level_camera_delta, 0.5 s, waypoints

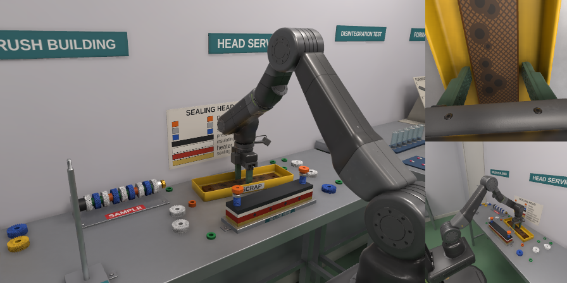R 110 486 1049, 0 100 0, 41 0 -91, 66. Base. Camera 1283, 0 30 95, 100 0 0

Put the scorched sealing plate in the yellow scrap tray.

R500441500500500500500 B500500500
